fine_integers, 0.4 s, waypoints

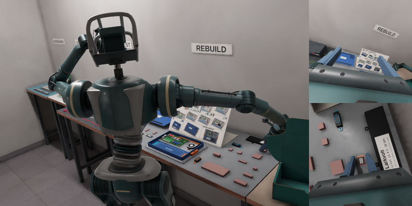R 316 -646 16, 30 38 -88, 78 -62 -1, 31. L 425 134 583, 74 -56 -37, -57 -82 11, 110. Base. Camera -1056 -421 811, 91 23 -34, 21 -97 -11
31584,-64564,1586,-25619,-12304,-6552,3143,42480,13448,58286,22216,-6027,14433,11000,0,0,0

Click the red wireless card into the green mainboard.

31571,-64556,1347,-25627,-12327,-6589,937,42458,13427,58276,22216,-6027,14435,11000,-6,26,-4
